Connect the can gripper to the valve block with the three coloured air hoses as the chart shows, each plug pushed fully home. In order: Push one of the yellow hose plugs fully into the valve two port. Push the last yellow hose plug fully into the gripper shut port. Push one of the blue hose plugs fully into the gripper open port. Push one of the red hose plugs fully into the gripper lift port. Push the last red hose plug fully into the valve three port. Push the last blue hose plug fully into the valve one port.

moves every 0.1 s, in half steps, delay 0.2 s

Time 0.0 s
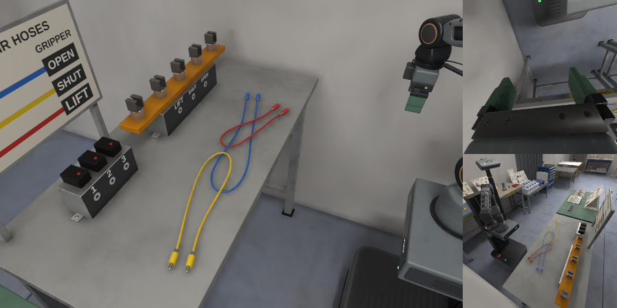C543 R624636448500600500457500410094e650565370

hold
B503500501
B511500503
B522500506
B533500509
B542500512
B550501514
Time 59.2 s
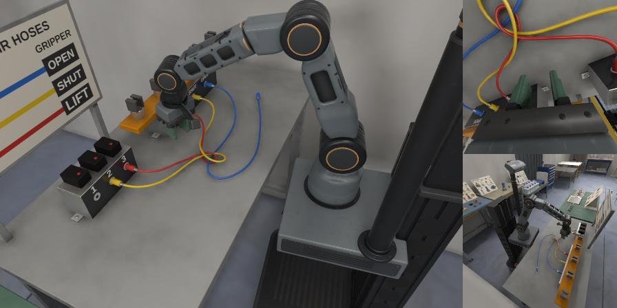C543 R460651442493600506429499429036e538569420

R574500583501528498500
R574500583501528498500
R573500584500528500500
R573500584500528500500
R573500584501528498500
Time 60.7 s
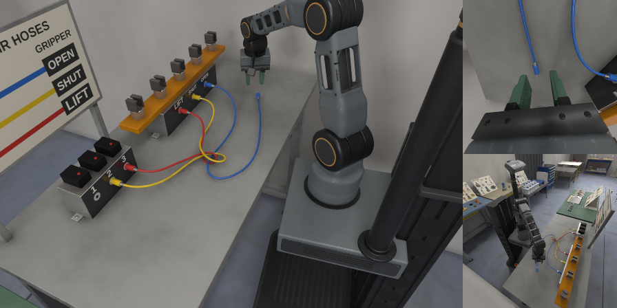C543 R517651508499600508400499499036e554569436

R501500504500502500500
hold
hold
R498526499
R498550499
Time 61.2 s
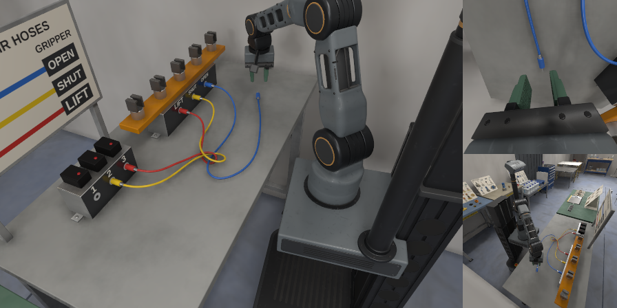C543 R520651512500600508400500503036e554569438

R499562498
R499560498
R499554498
R499546498
R499538498
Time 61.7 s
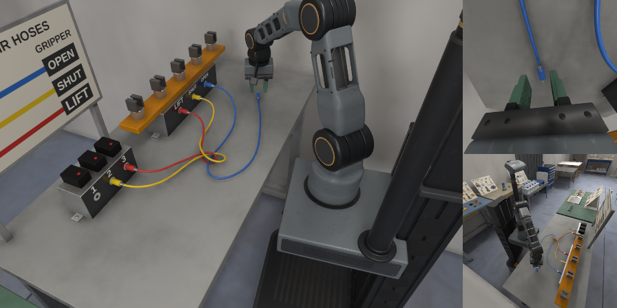C543 R520663511500600508400500503036e552571442

R500530500
R500518500
R500506500
hold
R500500500500500500465
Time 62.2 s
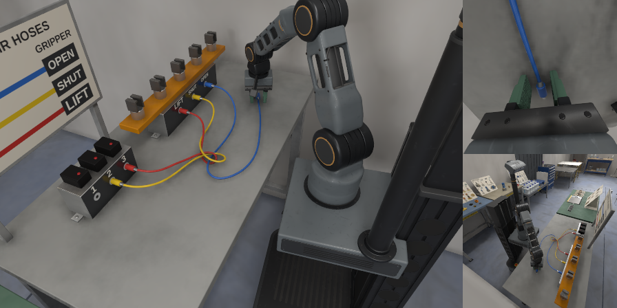C543 R519673511500600508400500503036e550574446

R500500500
hold
hold
hold
hold
hold
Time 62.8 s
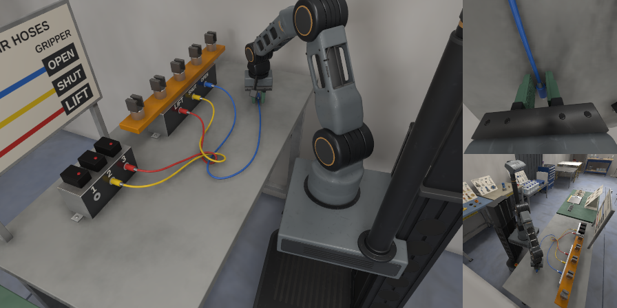C543 R519673511500600508400500503018e550574446

hold
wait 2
R497476497500494500500
R493448489500486500500
R485430469500480500500
R474426451500478500500
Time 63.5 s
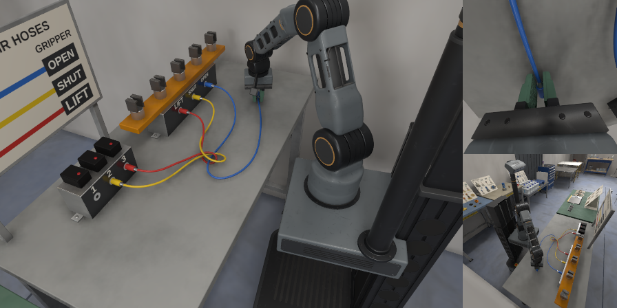C543 R519669511500600508400500500015e550573445

R462446429500482500500
R454472415498486501500
R450490408498490501500
R451498405498492501500
R451500405498492501500
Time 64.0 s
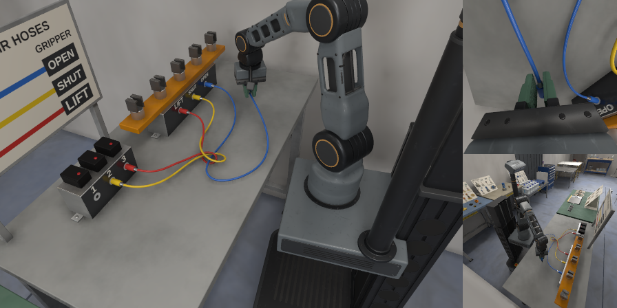C543 R510655493498600508401500483015e554567430

R450500406498492501500
R449502404498492501500
R449502404498492501500
R450500406500492500500
R450500406500494500500
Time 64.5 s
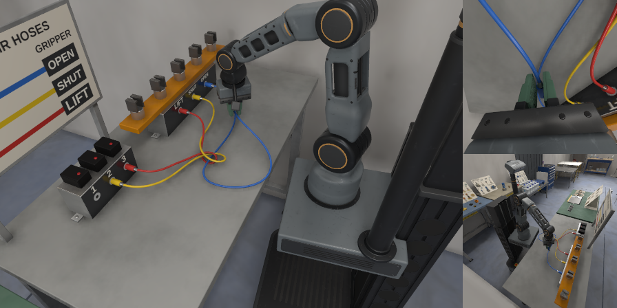C543 R497655467498600508403500475015e557565420

R449500404498494501500
R449502404498492501500
R447502405498492501500
R445502405498492501500
R446502407498490501500
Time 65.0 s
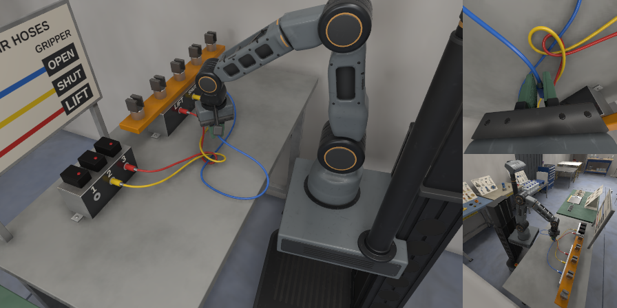C543 R485655443498600508405501469015e555565416

R446500407498488501500
R442500408498486501500
R440502409498484501500
R437504412499482502500
R434502416499480502500
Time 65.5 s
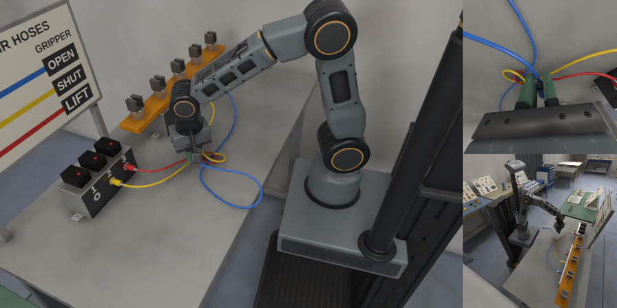C543 R468655415497600508410501457015e546567413

R428502424498474501500
R425502431498468501500
R428502447500466500500
R430504463500464500500
R428508470498464501500
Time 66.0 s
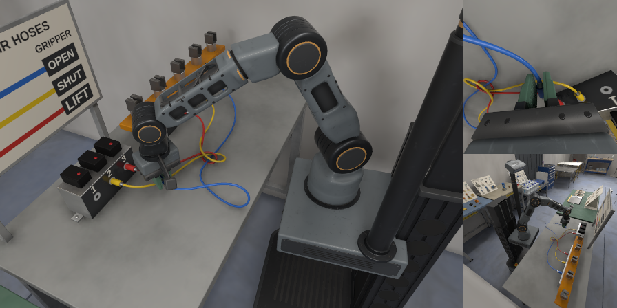C543 R450655394495600506423500436015e531573406

R428512472499464502500
R429518476501466502500
R429524482500470500500
R436526486500476500500
R450522491499480502500
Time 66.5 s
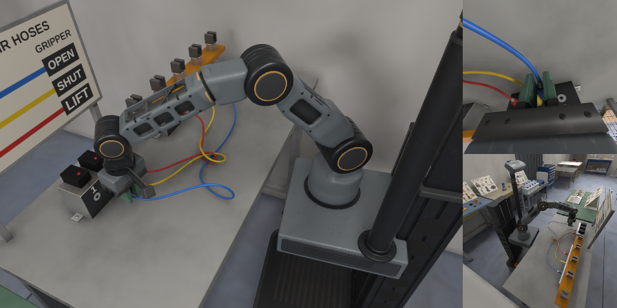C543 R431658386494600504448500414015e515584402

R474514495
hold
R500500500500500500500
hold
hold
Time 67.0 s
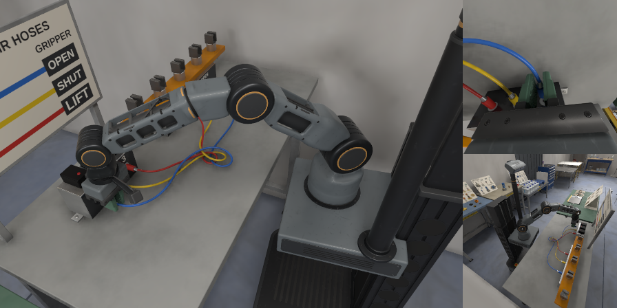C543 R422662384493600503459499409015e506594400

R491500505
R484500509
R480500510
R480498510
R478500510501500502500
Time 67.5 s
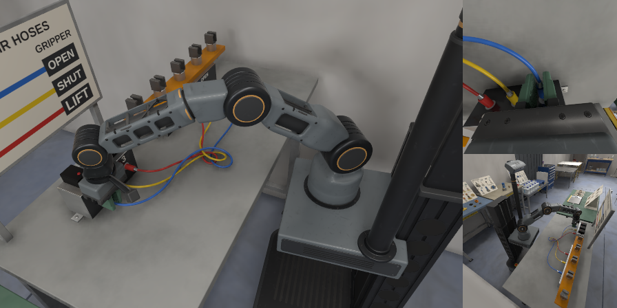C543 R420662385493600503459500409015e504596400

R478500510
R480500510
hold
R489500505501500504500
hold
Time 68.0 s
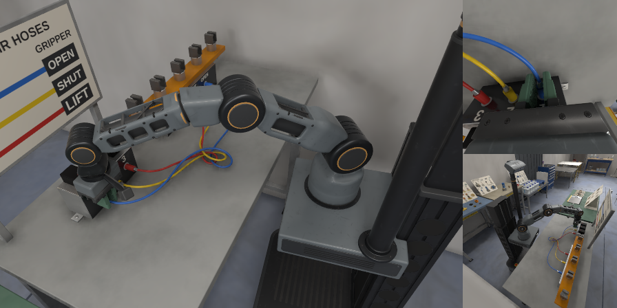C543 R417662386494600503458500409015e501600401

hold
R497500503
R502500499
R504500499
hold
R502498499
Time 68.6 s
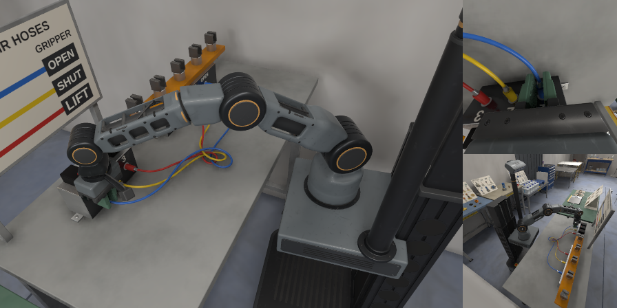C543 R417662387493600503459500409015e502599401

hold
R502498499500500500513
hold
hold
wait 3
R502498501500500500508
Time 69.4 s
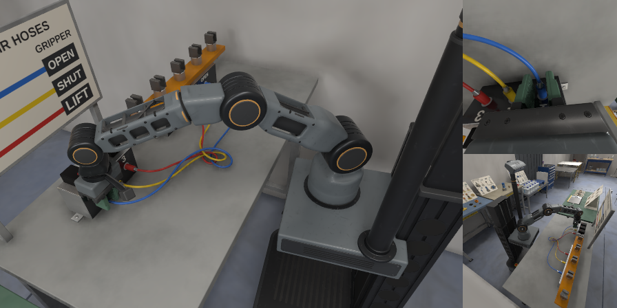C543 R417662386493600503459500409027e502599401

R508478498
R513454494500500500535
R520428490502500501500
R527412486
R531404485501500504500
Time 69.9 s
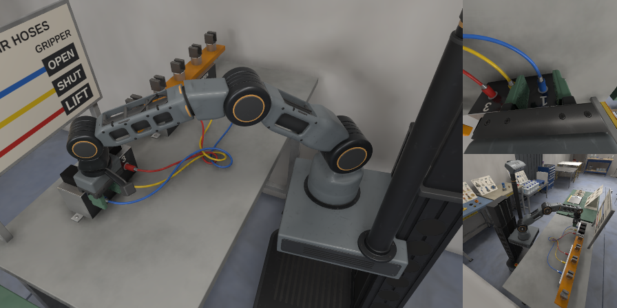C543 R419655385493600503459500409049e504596400

R531406485501500504500
R531410485503500503500
R529416486503500503500
R524432489501500504500
R516450491
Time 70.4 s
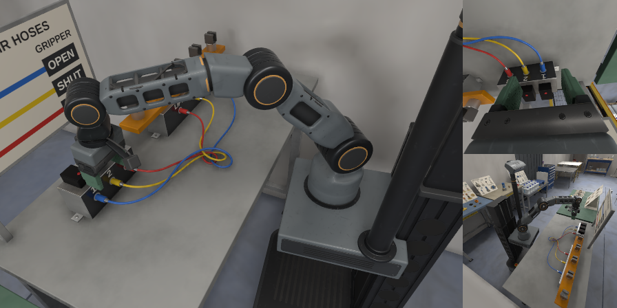C543 R428630381489599505459500409071e514585400

R507474496
hold
hold
hold
hold
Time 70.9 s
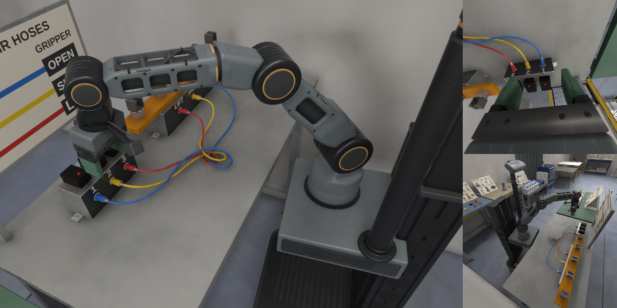C543 R431621380488599506459500409071e518582399

hold
hold
hold
hold
hold
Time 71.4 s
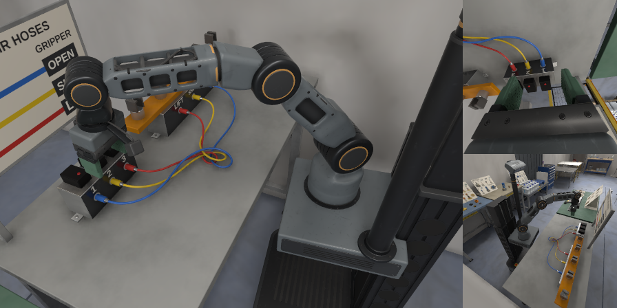C543 R431621380488599506459500409071e518582399

done
